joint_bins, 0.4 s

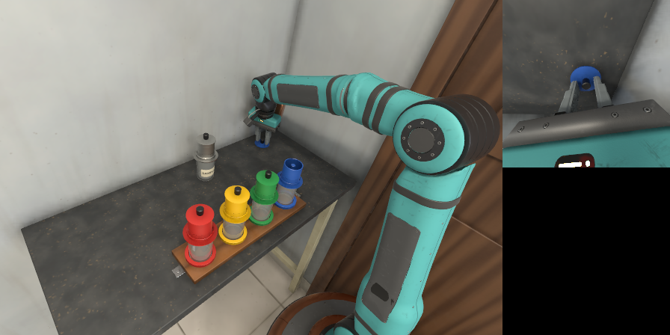R joints 2 8 103 -9 64 62, 738 -59 27, 9 -15 -98, 87 50 0, 28. Camera 32 492 613, 62 -46 -63, -51 -85 12

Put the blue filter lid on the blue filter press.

128 128 128 128 128 128 1
